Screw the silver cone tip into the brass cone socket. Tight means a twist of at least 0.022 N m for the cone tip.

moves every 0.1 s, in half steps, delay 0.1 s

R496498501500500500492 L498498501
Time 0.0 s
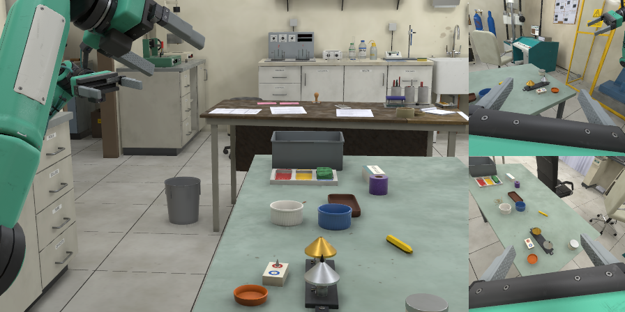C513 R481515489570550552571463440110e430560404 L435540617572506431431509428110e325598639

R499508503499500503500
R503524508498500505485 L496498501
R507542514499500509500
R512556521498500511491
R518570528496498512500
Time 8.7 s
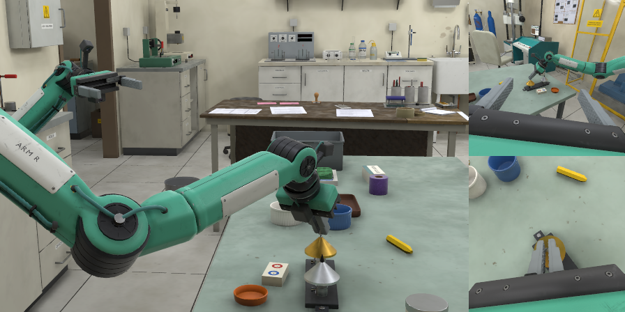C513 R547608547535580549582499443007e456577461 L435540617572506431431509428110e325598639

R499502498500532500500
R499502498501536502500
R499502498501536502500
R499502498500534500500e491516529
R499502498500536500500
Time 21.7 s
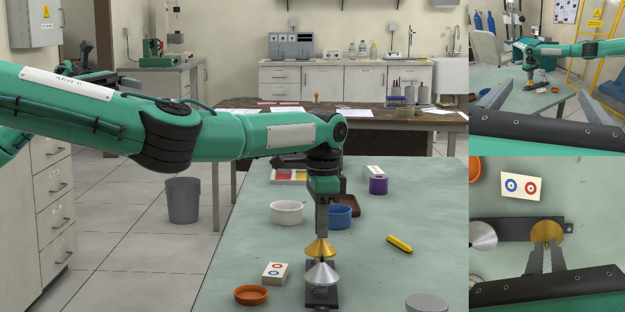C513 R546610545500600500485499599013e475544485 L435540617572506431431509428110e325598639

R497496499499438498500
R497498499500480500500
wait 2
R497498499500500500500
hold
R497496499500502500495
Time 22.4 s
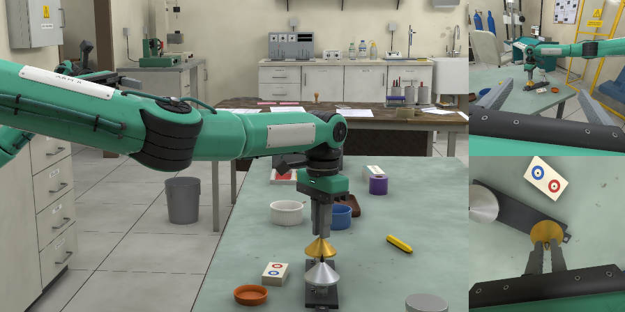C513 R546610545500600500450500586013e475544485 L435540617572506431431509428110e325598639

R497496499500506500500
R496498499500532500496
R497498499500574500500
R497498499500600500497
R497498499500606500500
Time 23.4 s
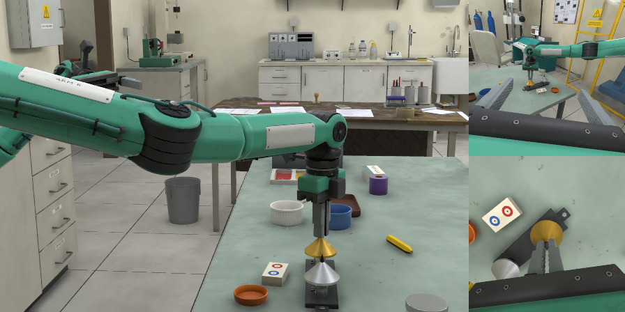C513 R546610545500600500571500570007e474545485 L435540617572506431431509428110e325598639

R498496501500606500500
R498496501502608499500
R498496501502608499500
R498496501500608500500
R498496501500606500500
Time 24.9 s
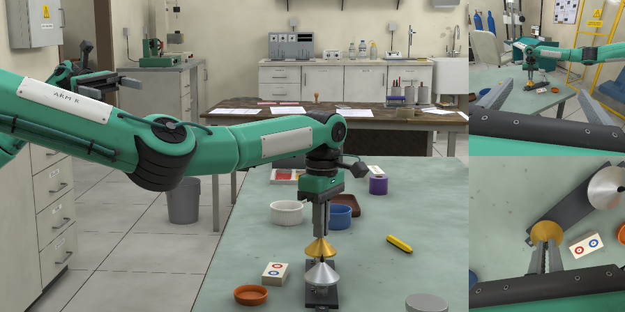C513 R545610546500600500425500434007e472553488 L435540617572506431431509428110e325598639

R499496498500608500500e493508517
R499496498500606500500
R499496498500606500500
R499496498499608498500
R499496498500580500506
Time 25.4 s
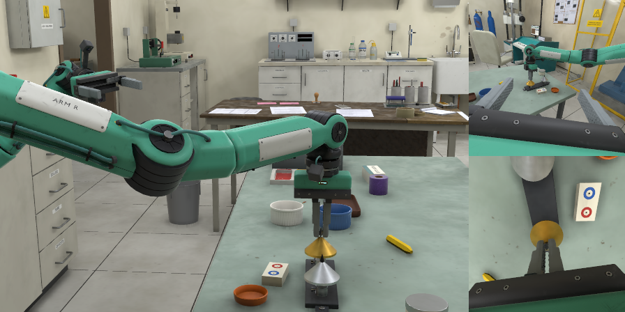C513 R545610546499600500402499521007e470555490 L435540617572506431431509428110e325598639

hold
R499496498500478500500
R497498499499428498500
R496498499501400497500
R497498499502392499500
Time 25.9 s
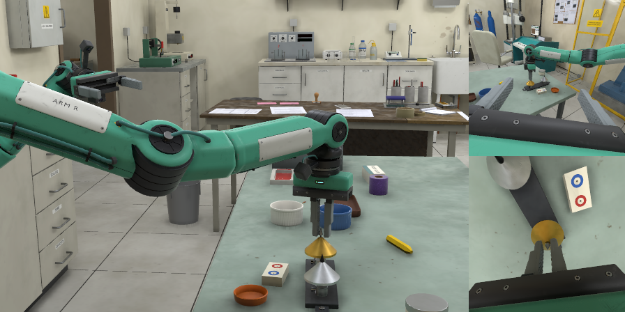C513 R546610545500600500405500530013e470555490 L435540617572506431431509428110e325598639

R497496499500392500500e503492508
R496496499500392500500
R496498499500392500500
R497498499499392498500
R497498499499392498500
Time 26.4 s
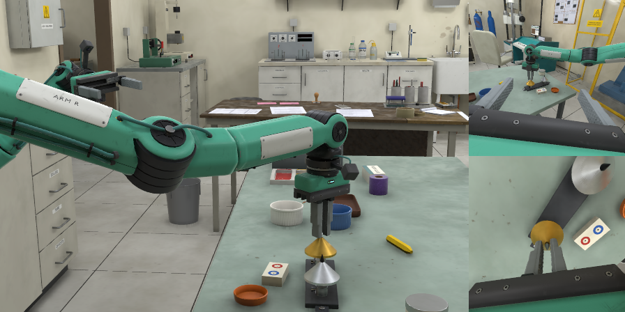C513 R546610546499600500433499426013e472552488 L435540617572506431431509428110e325598639

R497496499500392500500
R497498499502394499500
R497498499502392499500
R497496499500392500500
R497496499500392500500
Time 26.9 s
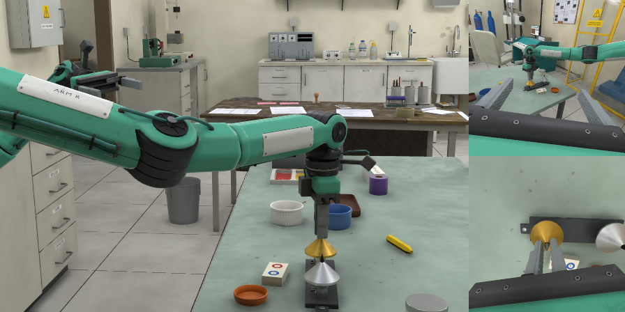C513 R546610545500600500520500402013e473550487 L435540617572506431431509428110e325598639

R497498499500392500500
R497498499502394499500e499498509
R497498499502394499500
R497498499499392498500
R497498499499392498500
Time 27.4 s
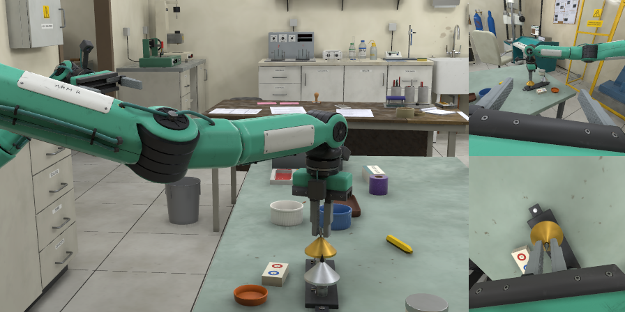C513 R546610546500600500594500467013e473548486 L435540617572506431431509428110e325597639

R497496499500392500500
R497496499500392500500
R497496499500392500500
R497498499500392500500
R496498499500392500500
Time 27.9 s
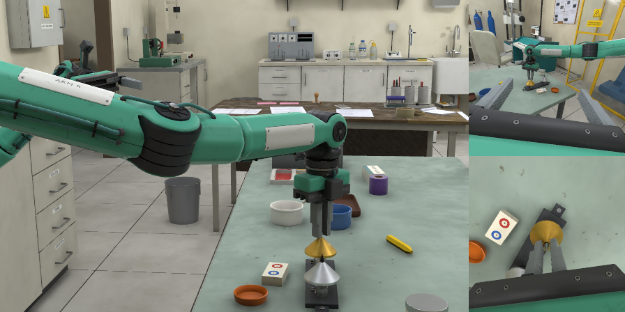C513 R546610545500600500569500572013e474545485 L435540617572506431431509428110e325598639

R496498499500394500500
R497496499500394500500
R497496499500392500500
R497498499500392500500e500502511
R497498499500418500500
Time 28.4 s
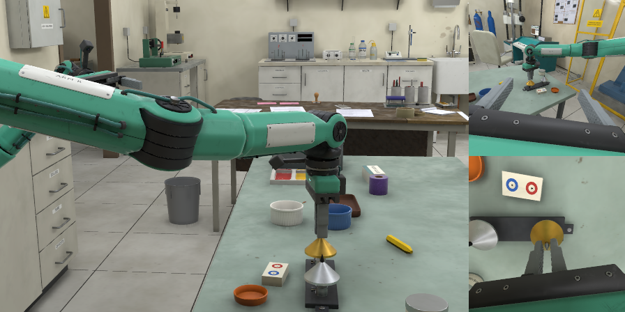C513 R546610545500600500474500597013e475544485 L435540617572506431431509428110e325598639

R497498499500460500500
hold
hold
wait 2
R496498499
hold
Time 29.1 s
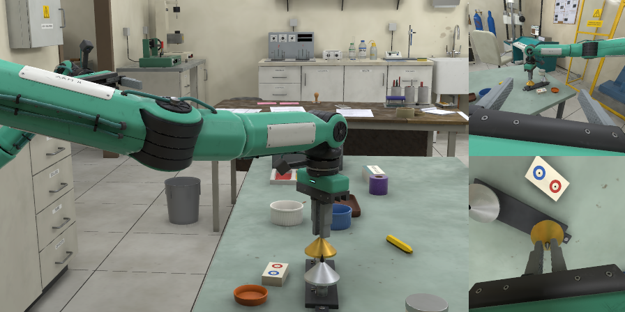C513 R546610545500600500449500586013e475544485 L435540617572506431431509428110e325598639

hold
R497498499
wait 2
R497498499500504500495
R497498499500516500500
R497498499500552500497
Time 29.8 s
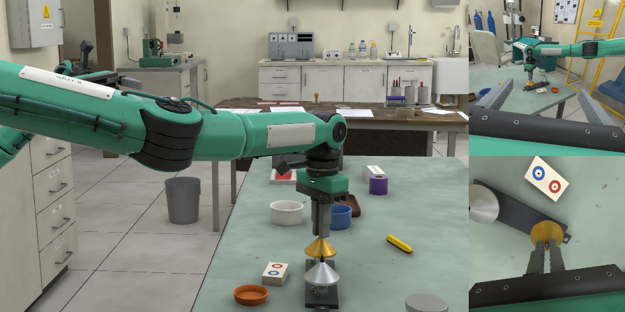C513 R546610545500600500451500587007e475544485 L435540617572506431431509428110e325598639

R497498499500588500500
R497498499500604500497
R497498499500608500500
R497498499500608500500
R497498499500606500500
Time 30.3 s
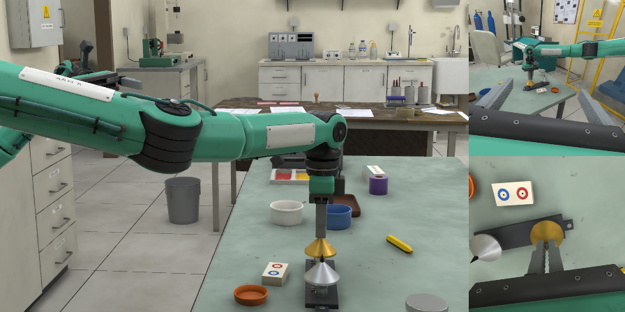C513 R545610545500600500535500594007e475545485 L435540617572506431431509428110e325598639

R497498499500608500500
R497498499500608500500
R497498499500608500500e493510511
R497498499500608500500
R497498499500606500500
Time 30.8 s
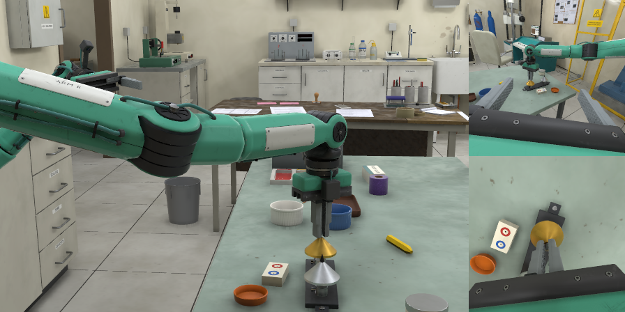C513 R545610545500600500596500527007e474547486 L435540617572506431431509428110e325598639

R497498499500606500500
R497498499500608500500
R497498499500608500500
R497498499500608500500e494512513
R497498499500608500500
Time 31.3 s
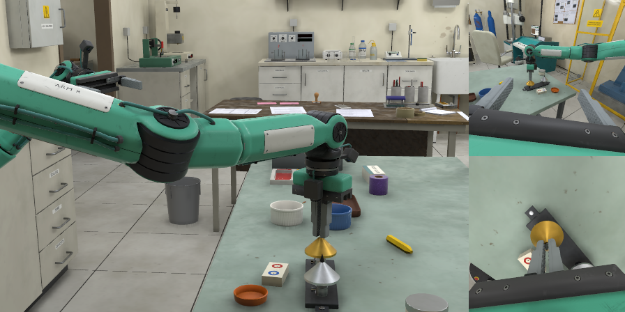C513 R546610545500600500573500432007e473548486 L435540617572506431431509428110e325598639

R497498499500608500500
R497498499500606500500
R497496499500608500500
R497496499500608500500
R497496499500606500500
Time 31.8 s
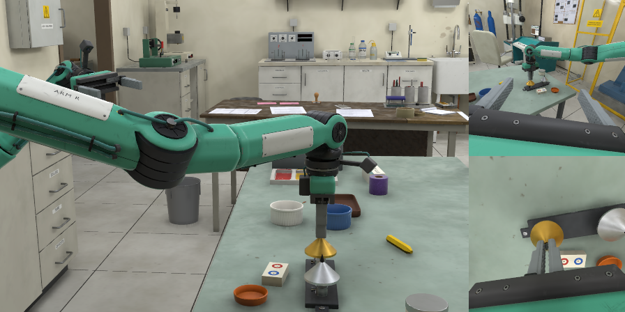C513 R545610545500600500478500403007e472551487 L435540617572506431431509428110e325598639

R497496499500606500500e494510519
R497496499500606500500
R497496499500608500500
R497496499500608500500
R497496499500608500500
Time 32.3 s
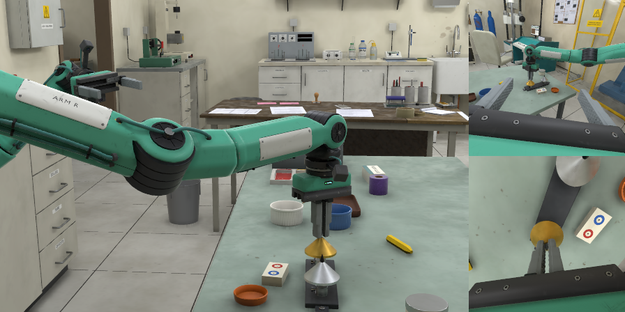C513 R545610545500600500402500479007e471554489 L435540617572506431431509428110e325598639

R497496499500606500500
R497496499500598500506
R497496499500558500500
R497498499500506500500
R497498499500450500500
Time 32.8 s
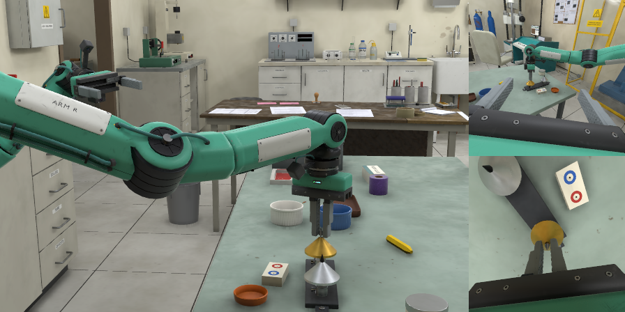C513 R545610545500600500415500553013e470555490 L435540617572506431431509428110e325598639

R497498499502410499500
R497498499502396499500
R497498499500394500500e503492508
R497498499500392500500
R496498499500392500500
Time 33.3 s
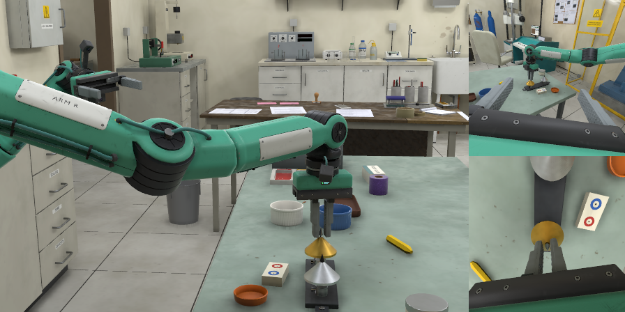C513 R546610545500600500405500469013e471554489 L435540617572506431431509428110e325598639

R497496499499390498500
R497496499499392498500
R497496499500394500500
R497498499500394500500
R497498499502392499500
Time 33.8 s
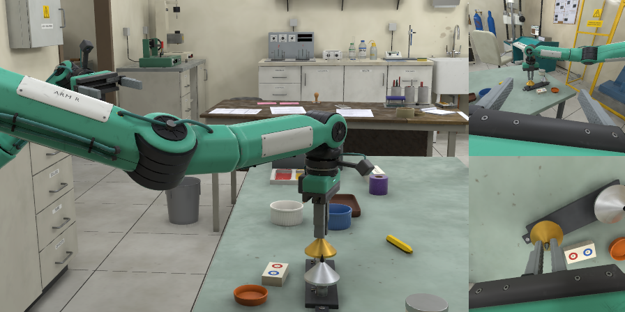C513 R545610545500600499469499405013e472551488 L435540617572506431431509428110e325598639

R497498499502392499500
R497498499500392500500
R497496499500392500500e500496511
R497496499500394500500
R496500499500392500500
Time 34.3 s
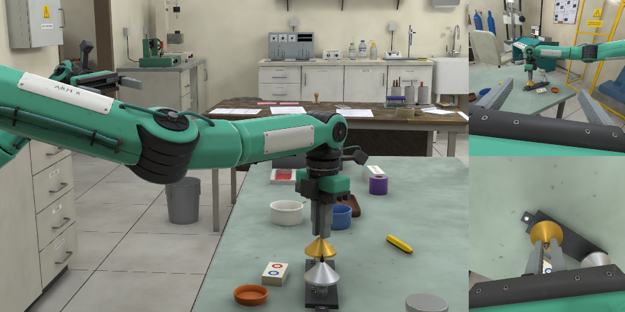C513 R546610545500600500566500425013e473549487 L435540617572506431431509428110e325598639

R497498499502392499500
R497498499502392499500
R497496499500392500500
R497496499499394498500
R497496499502392499500
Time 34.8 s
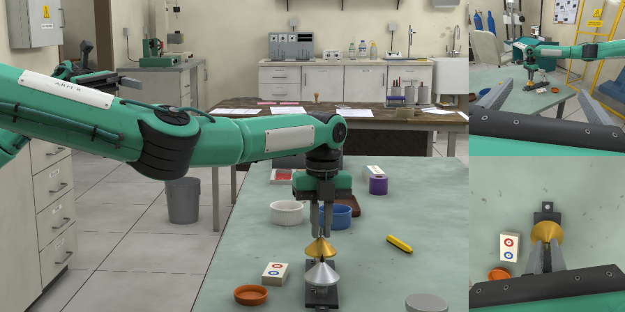C513 R545610545500600500598500518013e474547486 L435540617572506431431509428110e325598639

R497498499500392500500
R497498499500394500500
R496498499500392500500
R497496499500392500500
R497496499500394500500
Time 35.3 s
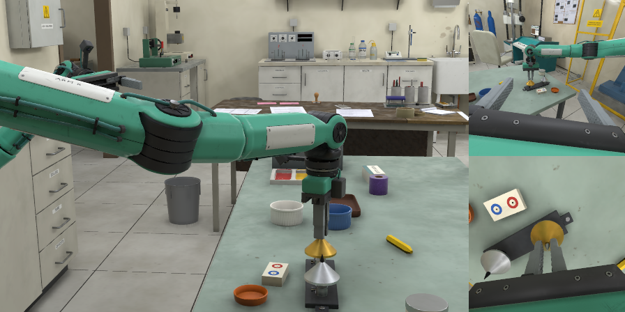C513 R545610545500600500534500594013e475545485 L435540617572506431431509428110e325598639

R497498499500392500500e498500511
R497498499500400500500
R496498499500438500500
hold
R497498499500498500500
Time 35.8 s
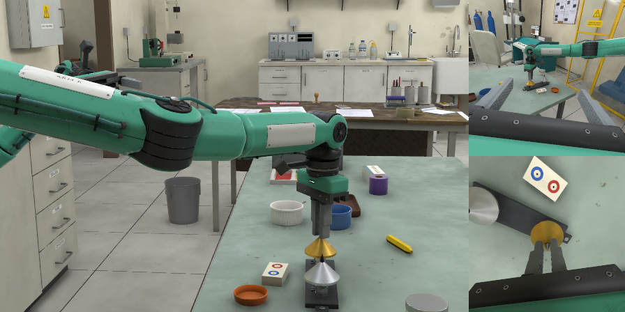C513 R545610545500600500449500586013e475544485 L435540617572506431431509428110e325598639

hold
hold
R497498499500504500495
R497498499500516500500
R497498499500552500497
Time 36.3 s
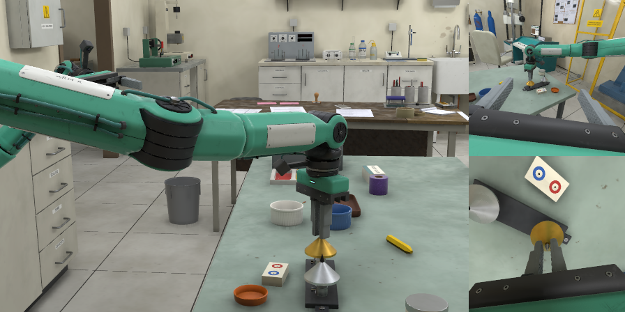C513 R545610545499600500451500587008e475544485 L435540617572506431431509428110e325598639

R497498499500588500500
R497496499500604500497
R497496499500608500500
R497496499500608500500
R497496499499608498500
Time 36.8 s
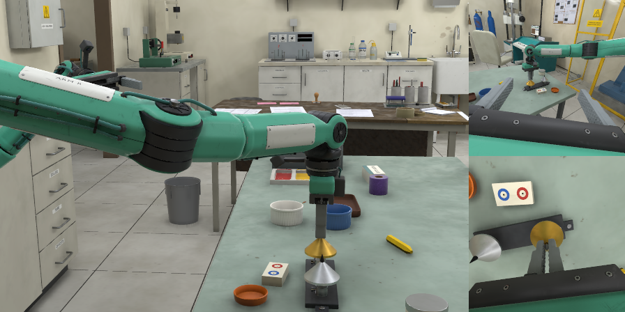C513 R545610545499600500525500597007e475545485 L435540617572506431431509428110e325598639

R497496499500608500500
R499496498500608500500e495512515
R497496499500608500500
R497496499500608500500
R497496499500608500500
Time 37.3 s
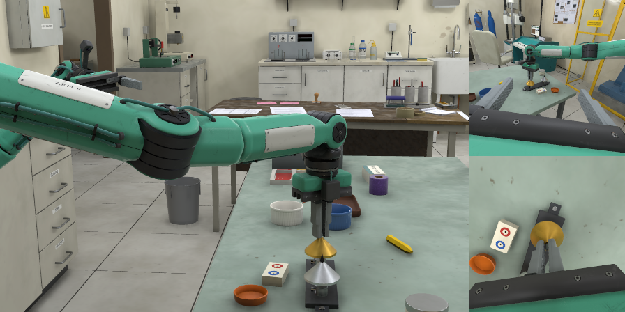C513 R545610546500600500599500517007e474547486 L435540617572506431431509428110e325598639

R497496499500608500500
R497496499500606500500
R497496499500608500500
R497496499500608500500
R497496499500608500500
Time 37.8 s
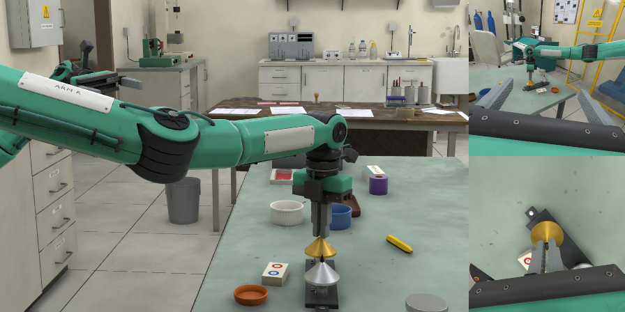C513 R546610546500600500565500424007e473549486 L435540617572506431431509428110e325598639

R497496499500606500500e493510517
R497496499500606500500
R497496499500608500500
R497496499500610500500
R497496499500606500500
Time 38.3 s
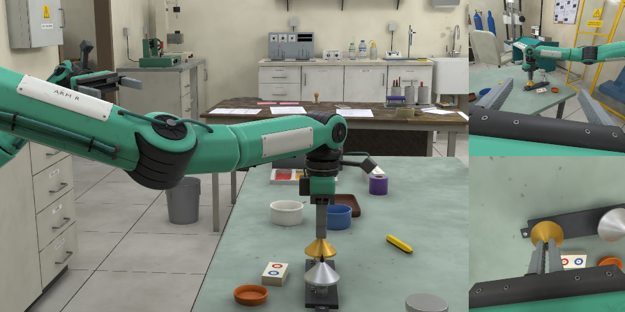C513 R546610545500600500467500405007e472552488 L435540617572506431431509428110e325598639

R497496499500606500500
R497496499500608500500
R497496499501610502500
R497496499501608502500
R497496499500608500500e494510519
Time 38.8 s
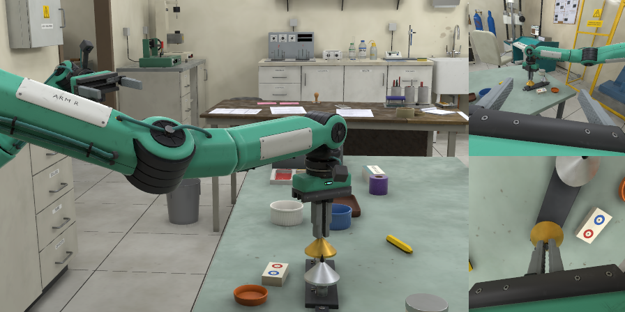C513 R545610545500600500405500470007e471553489 L435540617572506431431509428110e325598639

R498496501500606500500
R498496501500600500506
R500496500500556500500
R497496499500506500500
R496498499500452500500
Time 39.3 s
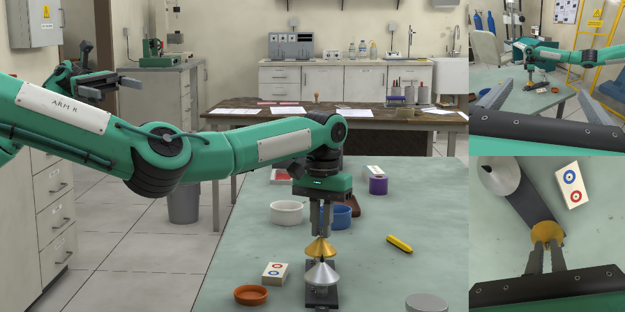C513 R546610545500600500415500553013e470555491 L435540617572506431431509428110e325597639

R497498499500410500500
R497498499502396499500
R497498497502392499500
R497498497499392498500
R497496499499392498500
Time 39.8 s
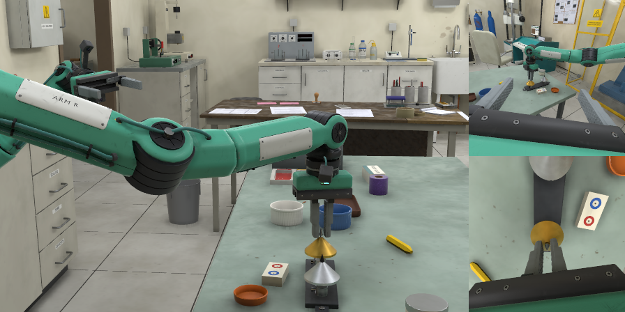C513 R546610545500600500405500469013e471553488 L435540617572506431431509428110e325598639

R498498501500394500500
R497498499500392500500e503494508
R497498499500392500500
R497498499500392500500
R497496499502392499500
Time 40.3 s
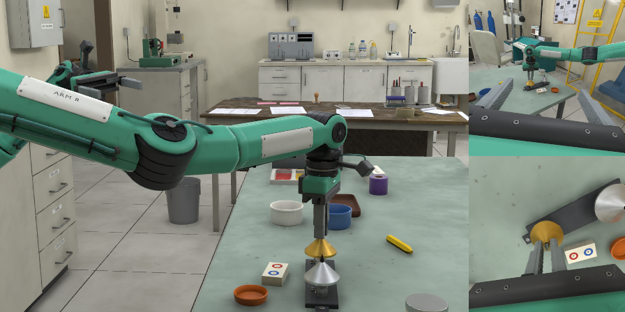C513 R546610545500600499468499405013e472551488 L435540617572506431431509428110e325598639

R497496497502392499500
R497496499500392500500
R496498501499394498500
R496498501502392499500
R497498499500392500500
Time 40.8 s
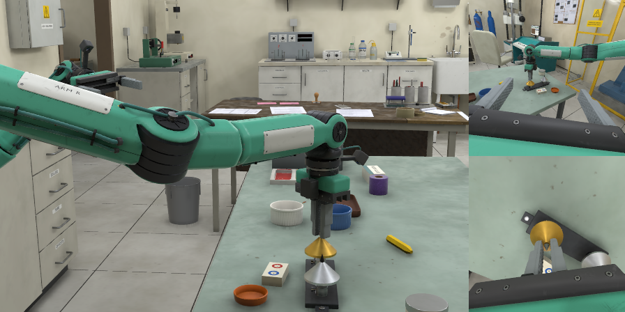C513 R546610546500600500565499424013e473549486 L435540617572506431431509428110e325598639

R499496496500392500500
R497496499500392500500e499496509
R497498499502394499500
R496498499502392499500
R497496499500392500500
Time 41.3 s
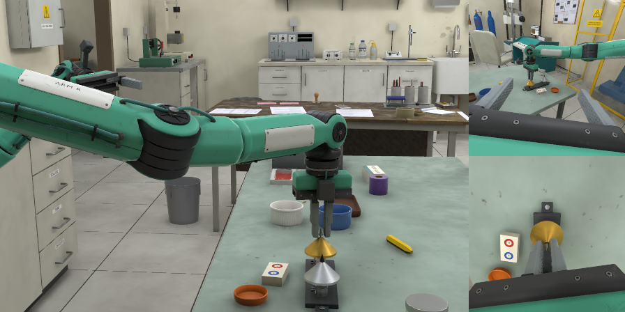C513 R546610545500600500596500528013e474546485 L435540617572506431431509428110e325598639

R497498499500394500500
R496498501500394500500
R497498499499392498500
R497496499500390500500
R497496499500392500500
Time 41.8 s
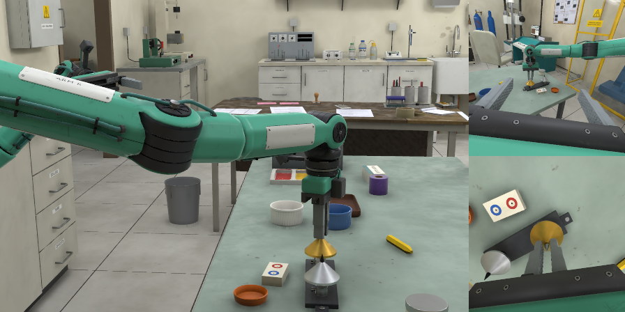C513 R546610545500600500535500594013e475545485 L435540617572506431431509428110e325598639

R498498501502394499500
R497498499500400500500
R497496497500438500500
R496498499500478500500
R497498499
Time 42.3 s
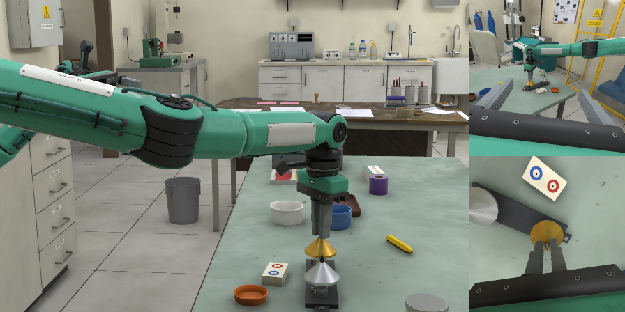C513 R546610545500600500450500586013e475543485 L435540617572506431431509428110e325598639

hold
R497496499500502500495
R497498499500506500500
R497498499500516500497e495508510
R497498499500552500500
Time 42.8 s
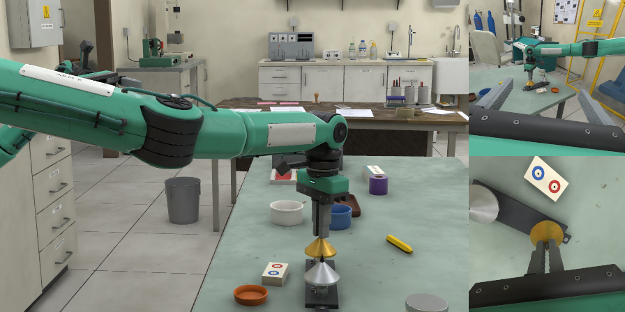C513 R546610545499600500450500587007e475543485 L435540617572506431431509428110e325598639

R497498499500588500497
R497496499500604500500
R497496499500608500500
R497496499500608500500
R497496499500608500500
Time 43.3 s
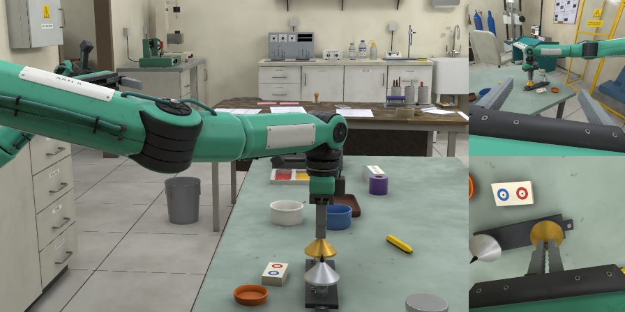C513 R546610545500600500536500593007e475545485 L435540617572506431431509428110e325598639

R497496499500608500500
R497496499500606500500e496510514
R497496499500608500500
R497496499500608500500
R497496499500608500500
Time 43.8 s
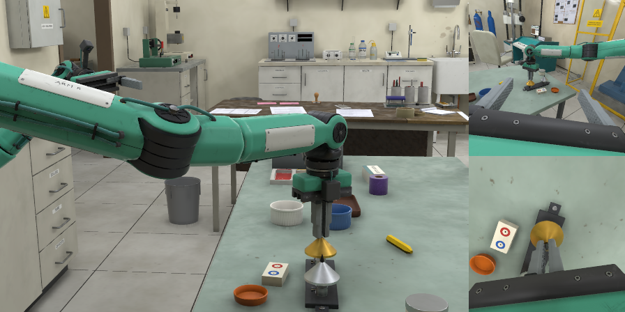C513 R546610545500600500596500527007e474547486 L435540617572506431431509428110e325598639

R497496499500608500500
R497496499500608500500
R497496499500606500500
R497496499500608500500
R497496499500608500500e495510517
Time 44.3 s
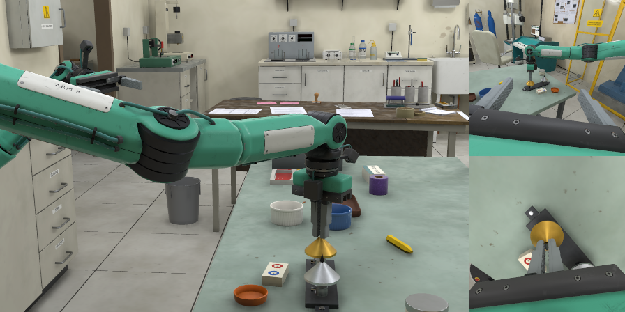C513 R545610545500600500565500424007e473549486 L435540617572506431431509428110e325598639

R497496499500608500500
R497496499500608500500
R497496499500608500500
R499496498500606500500
R499496498500608500500
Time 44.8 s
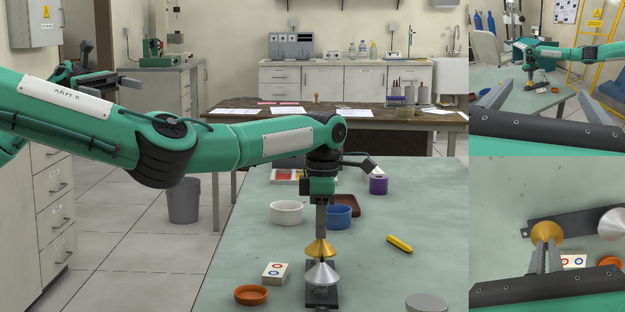C513 R545610545500600500477500403007e472551487 L435540617572506431431509428110e325598639

R499496498500608500500
R499496498500608500500e495510517
R499496498500608500500
R499496498500608500500
R499496498500606500500
